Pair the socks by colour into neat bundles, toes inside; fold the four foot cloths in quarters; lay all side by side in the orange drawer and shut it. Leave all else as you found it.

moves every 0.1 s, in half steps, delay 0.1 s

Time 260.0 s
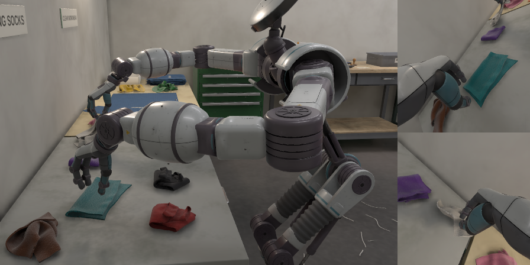C518 R385611679500600500406500467002t523550652i530572654m506572654e508551746 L425620503492599506584510446046t521475653i530409654m506409655e550560433

R485422488500504500500e489476491
R491426491500504500500e487480490
R495422491500506500500e493472493
R501424490
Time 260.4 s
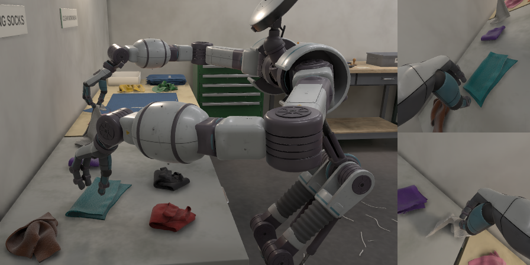C518 R383595677500600500405500470002t523550652i530572654m506572654e506546744 L424620503492599506584510446046t521475653i530409654m506409655e550560433

R506410487500504500500
R512410487500506500500
R516404486500506500500
R520406486500506500500e499462494
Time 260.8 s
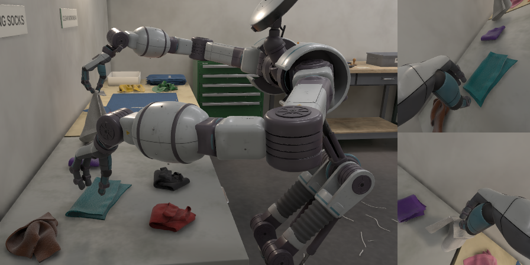C518 R384576675500600500403500474002t522550652i530572654m506572654e505540743 L424620503492599506584510446046t521475653i530409654m506409655e550560433

R522416485502506500500
R524430483502506500500
R524452483500506500500
R526472481
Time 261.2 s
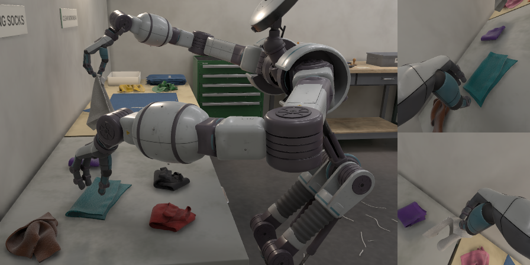C518 R389559671499600500402499478002t522550652i530572654m506572654e505534742 L425620503492599506584510446046t521475653i530409654m506409655e550560433

R529486479500504498500
R533490476500506498500
R538494472500506500500
R542494471500504500500
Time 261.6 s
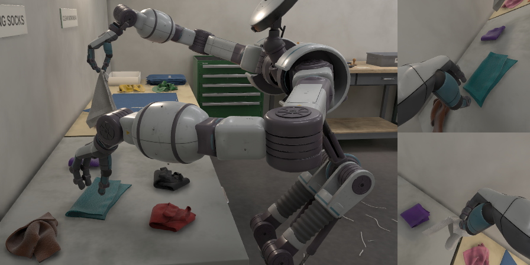C518 R396556666500600500402500482002t522550652i530572654m506572654e507533743 L424620503492599506584510446046t521475653i530409654m506409655e550560433

R546494469500504500500m500496499e509490505
R548494466500504500500e509490505
R553496464500504498500e511492507
R555500462500504498500
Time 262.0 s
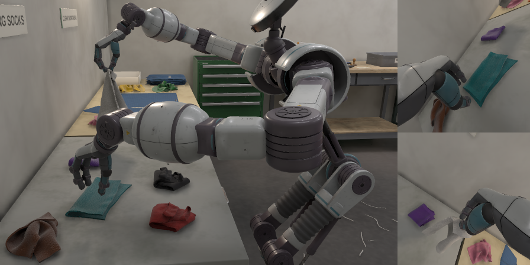C518 R406555659499600500401499485002t522550652i530572654m506572654e509532745 L424620503492599506584510446046t521475653i530409654m506409655e550560433

R557498461
R555498462500502498500
R535498476
hold
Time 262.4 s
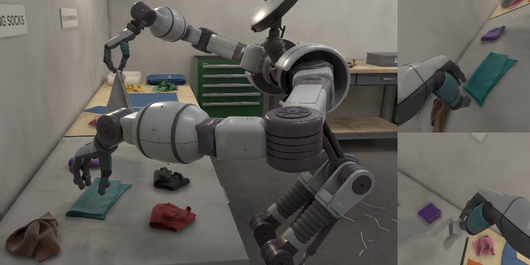C518 R418555651500600501401500487002t522550652i530572654m506572654e510531745 L425620503492599506584510446046t521475653i530409654m506409655e550560433

R500500500498500500500
hold
hold
hold
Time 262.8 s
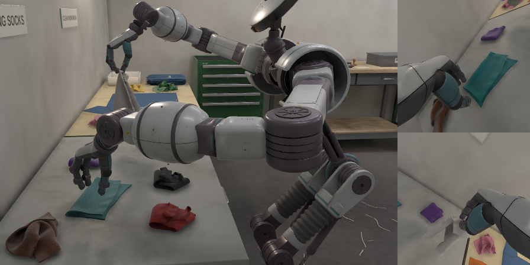C518 R419555651500600500401500487002t522550652i530572654m506572654e510531745 L424620503492599506584510446046t521475653i530409654m506409655e550560433

hold
hold
hold
hold
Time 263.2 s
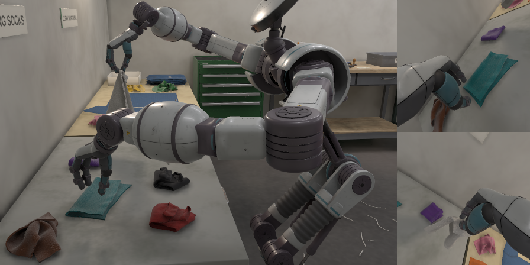C518 R419555651500600500401500487002t522550652i530572654m506572654e510531745 L424620503492599506584510446046t521475653i530409654m506409655e550560432

hold
hold
hold
hold
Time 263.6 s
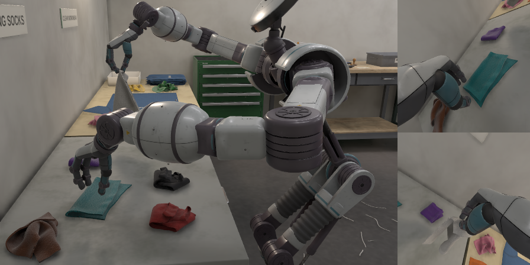C518 R419555651500600500401500487002t522550652i530572654m506572654e510531745 L424620503492599506584510446046t521475653i530409654m506409655e550560433

hold
hold
hold
hold
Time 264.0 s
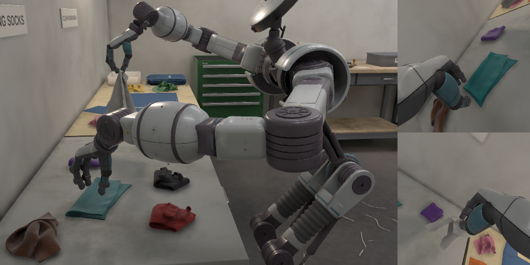C518 R419555651500600500401500487002t522550652i530572654m506572654e510531745 L424620503492599506584510446046t521475653i530409654m506409655e550560433

hold
hold
hold
hold
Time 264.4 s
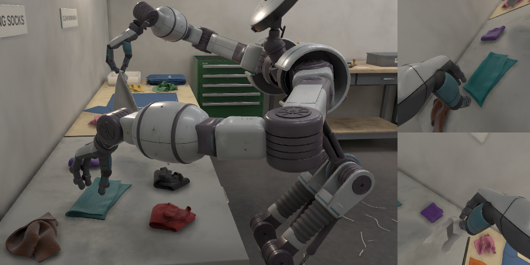C518 R419555651500600500401500487002t522550652i530572654m506572654e510531745 L424620503492599506584510446046t521475653i530409654m506409655e550560433

hold
hold
hold
hold
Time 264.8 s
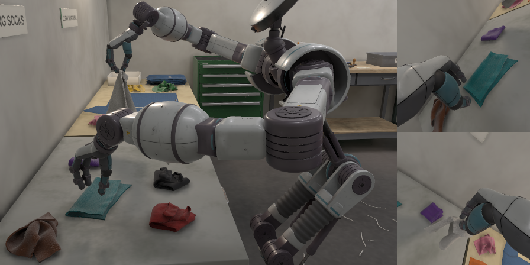C518 R419555651500600500401500487002t522550652i530572654m506572654e510531745 L424620503492599506584510446046t521475653i530409654m506409655e550560433

hold
hold
hold
hold
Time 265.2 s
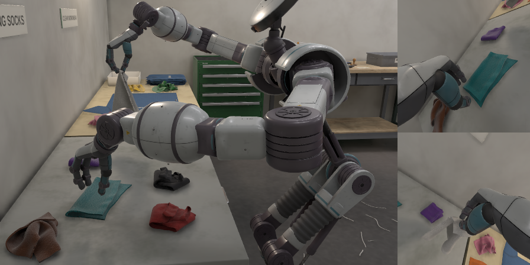C518 R419555651500600500401500487002t522550652i530572654m506572654e510531745 L424620503492599506584510446046t521475653i530409654m506409655e550560433

hold
hold
hold
hold
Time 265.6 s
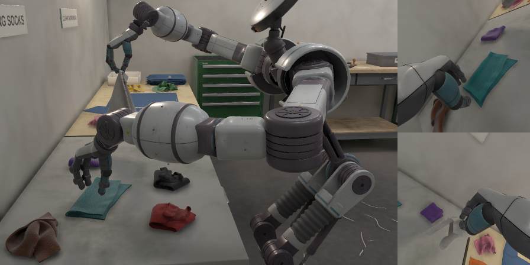C518 R419555651500600500401500487002t522550652i530572654m506572654e510531745 L424620503492599506584510446046t521475653i530409654m506409655e550560433

hold
hold
hold
hold
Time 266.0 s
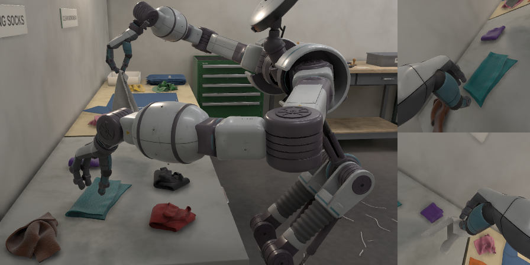C518 R419555651500600500401500487002t522550652i530572654m506572654e510531745 L424620503492599506584510446046t521475653i530409654m506409655e550560433

hold
hold
hold
hold
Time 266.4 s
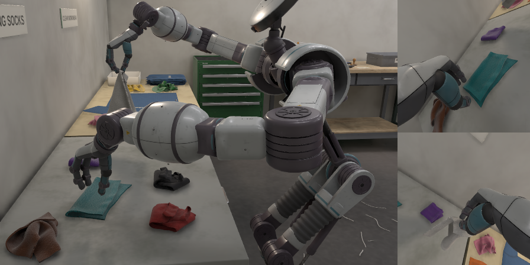C518 R419555651500600500401500487002t522550652i530572654m506572654e510531745 L424620503492599506584510446046t521475653i530409654m506409655e550560433

hold
hold
hold
hold
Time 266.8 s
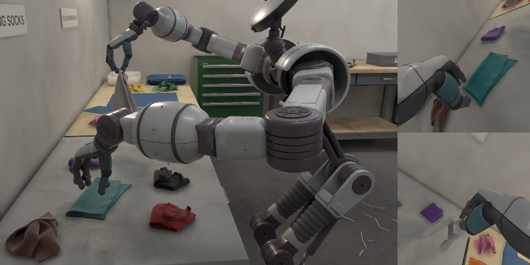C518 R419555651500600500401500487002t522550652i530572654m506572654e510531745 L424620503492599506584510446046t521475653i530409654m506409655e550560433

hold
hold
hold
hold
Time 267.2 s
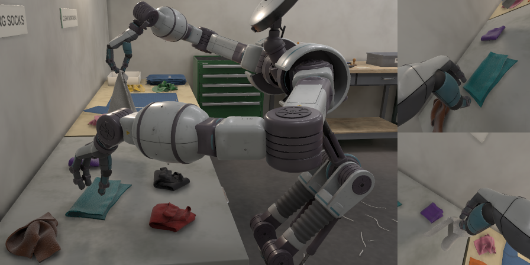C518 R419555651500600500401500487002t522550652i530572654m506572654e510531745 L424620503492599506584510446046t521475653i530409654m506409655e550560433

hold
hold
L501486522509492491500t501501500i500499500
L503470543518482484500t501502500m500499500
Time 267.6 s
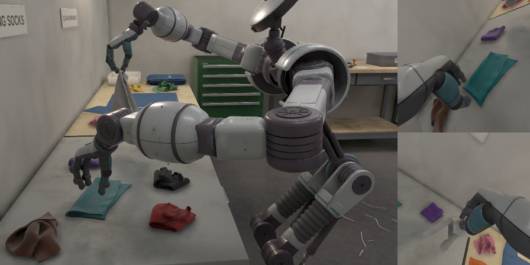C518 R419555651500600500401500487002t522550652i530572654m506572654e510531745 L425620503492600506584510447046t521475653i530409654m506409655e549560433

L502464553523478481500
L504466553524478481500i500499500m500499500e483490506
L503468555524480483500e483490506
R500500498 L505468555524480485500
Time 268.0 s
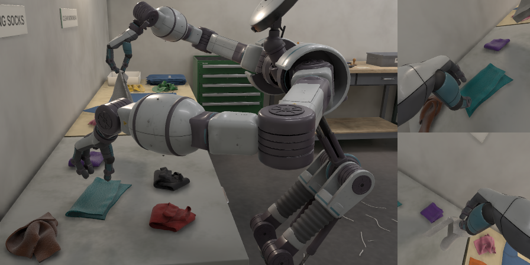C518 R418555651500600500401500487002t522550652i530572654m506572654e510531745 L426612516504597523592505462048t522476653i530408654m506408655e545558434

L507472559524480487500
L507472561524480487500
L508474563524480489500
L508472563523482491500t500501500i500499500m500499500e489494505
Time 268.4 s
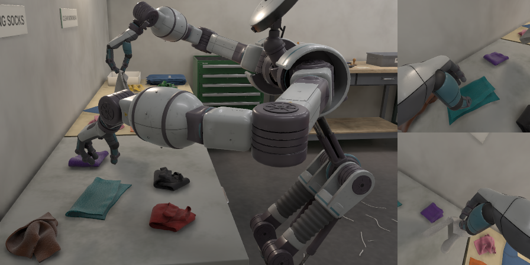C518 R419555651500600500401500487002t522550652i530572654m506572654e510531745 L427606529509591541597501477049t522476653i530407654m506407655e542558436

L512472568523482491500
L513472572525482493500
L517474577525482495500
L519472579523482495500t500501500
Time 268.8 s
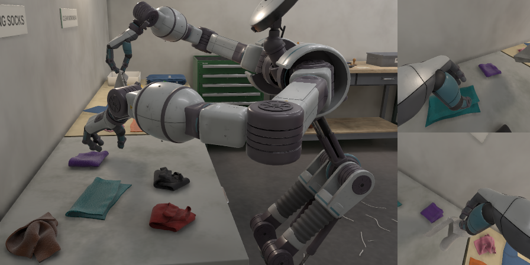C518 R419555651500600500401500487002t522550652i530572654m506572654e510531745 L430599545508582557599498490050t522477653i530407654m506407655e540558437

L518472583523482495500
L520474585523482495500e478506511
L520476585523482497500e474510515
L520476587522482499500e470518518
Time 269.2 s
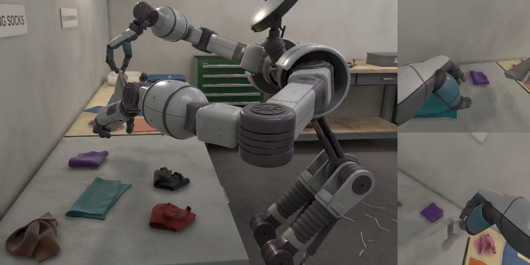C518 R418555651500600500401500487002t522550652i530572654m506572654e510531745 L434593563502571571600494503051t521478653i530407654m506406655e535560439

L518480587522484499500e465530524
Ri500491497 L514480586522484499500i500499500m500499500e460534527
L510486582522486499500
L508490582520486498500
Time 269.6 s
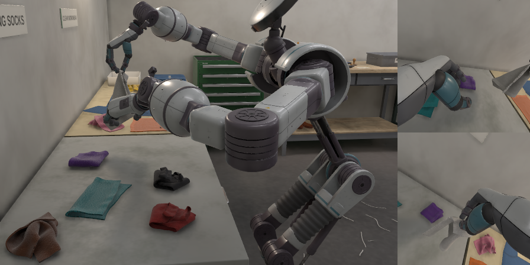C518 R419555651500600500401500487002t522550652i530572654m506572654e510531745 L437588582493559581599492514051t522478653i530406654m506406655e526567446

L505492579520488500500
L499498574520490500500e458558547
L496502570518490500500e460556550
L492504568518490502500e461558552
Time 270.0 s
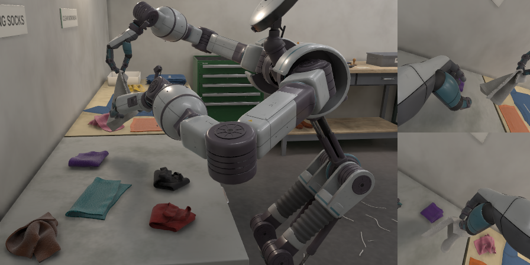C518 R419555651500600500401500487002t522550652i530572654m506572654e510531745 L437586599487546588597489521052t522478653i530406654m506406655e517579456

L490506565516492502500
L488508563516494502500
L485510561516494502500
L485514555514494500500e479554554
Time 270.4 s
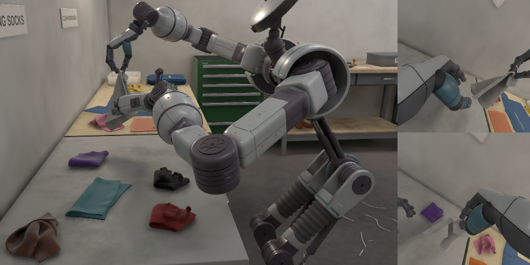C518 R418555651500600500401500487002t522550652i530572654m506572654e510531745 L435587613482536592596487524052t522478653i530406654m506406655e510592468

L492508535
L497502512504498500500
hold
hold
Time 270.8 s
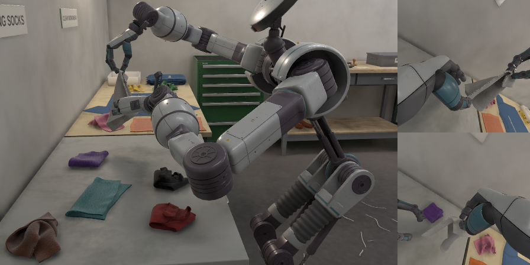C518 R418555651500600500401500487002t522550652i530572654m506572654e510531745 L433588619480531593596486526052t522478653i530406654m506406655e509596472

hold
hold
L500502500
hold
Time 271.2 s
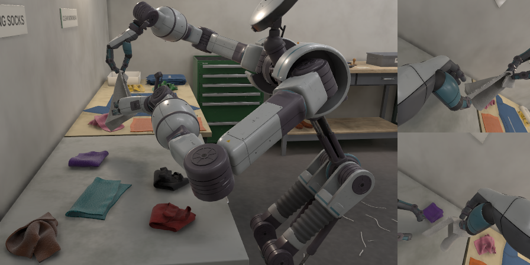C518 R418555651500600500401500487002t522550652i530572654m506572654e510531745 L433588619479530593596486526052t522478653i530406654m506406655e509596472

hold
L498500500
hold
L500500500
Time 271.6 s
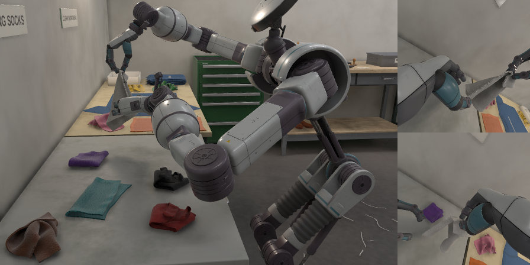C518 R419555651500600500401500487002t522550652i530572654m506572654e510531745 L433588619479530593596486526052t522478653i530406654m506406655e509596472

hold
hold
hold
hold
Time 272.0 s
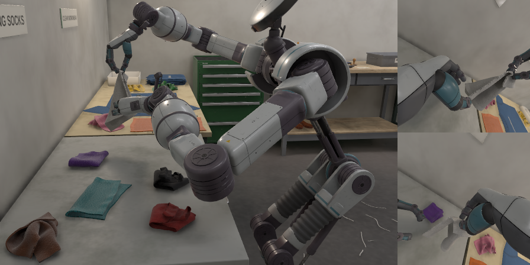C518 R419555651500600500401500487002t522550652i530572654m506572654e510531745 L433588619479530593596486526052t522478653i530406654m506406655e509596472

hold
hold
hold
hold
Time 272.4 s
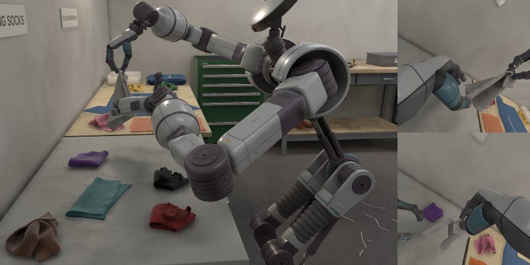C518 R419555651500600500401500487002t522550652i530572654m506572654e510531745 L433588619479530593596486526052t522478653i530406654m506406655e509596472

hold
hold
hold
L496506518t500499500m500501499
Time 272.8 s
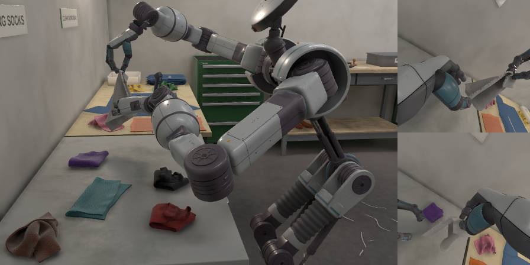C518 R419555651500600500401500487002t522550652i530572654m506572654e510531745 L433588619479530593596486526052t522478653i530406654m506406655e509596472

L494514535t500496500i499502500m500502499
L492518545t500499500i500501500m500502500e477516538
L491516541t500497500i500504500m500503500
L493512537t500498500i500501500m500500501
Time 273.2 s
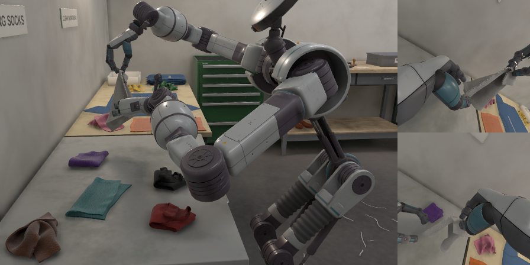C518 R418555651500600500401500487002t522550652i530572654m506572654e510531745 L431591626480530593596486526048t522476653i530407654m506407654e505600479

L496512530t500500501m500501500
L497510522t500498500i500502500m500503500
L498506514i500502500m500501500
L499502508t500493499i500505500m500503500
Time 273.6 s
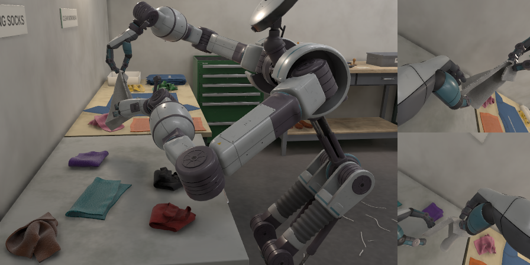C518 R419555651500600500401500487002t522550652i530572654m506572654e510531745 L430593632480530593596486526044t522474653i530409654m506410654e503603484

Lt500499500i500501500
Lt500498500i500501500m500501500
Lt500494499i500504499m500503499
Lt500499500i500503500m500502500
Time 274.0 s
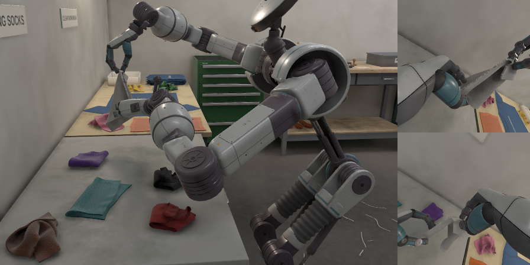C518 R419555651500600500401500487002t522550652i530572654m506572654e510531745 L430593633479530593596486526039t522471653i530412654m506412654e503603485

Lt500498500i500501500
Lt499503501
Lt499500500
Lt500495499i500503499m500502499
